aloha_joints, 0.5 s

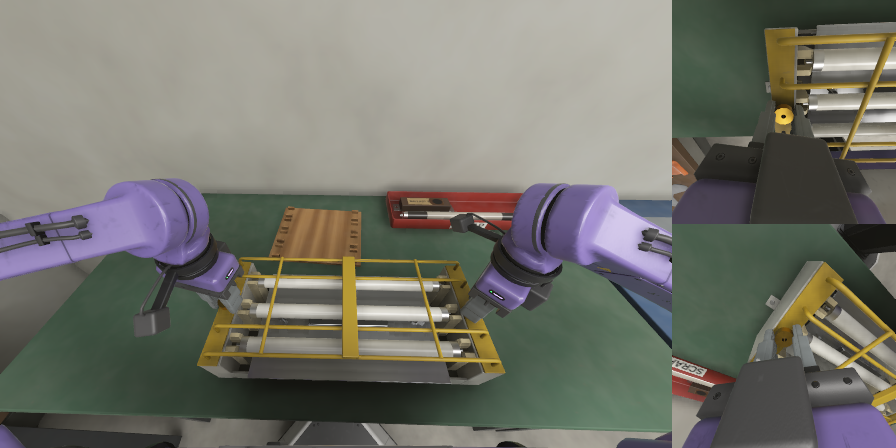R joints 94 78 116 141 -14 -137 -105, 303 -241 108, 1 0 -100, -69 72 0, 26. L joints 143 65 64 138 -23 -110 90, 314 195 106, 0 0 -100, -24 -97 0, 26. Torso joints 625. Base. Head 0 46. Camera 131 0 489, 70 0 -72, 0 -100 0
[2.502, 1.131, 1.121, 2.417, -0.404, -1.919, 1.575, 0.27, 1.641, 1.353, 2.022, 2.468, -0.247, -2.387, -1.827, 0.27, 0.625, 0.000, 0.000, 0.000, -0.001, 0.799]

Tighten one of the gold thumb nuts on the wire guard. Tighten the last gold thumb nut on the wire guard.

[2.278, 1.162, 1.348, 2.416, -0.393, -2.029, 0.460, 0.00, 1.825, 1.373, 1.833, 2.471, -0.275, -2.322, -0.673, 0.00, 0.626, 0.000, 0.000, 0.000, -0.003, 0.800]
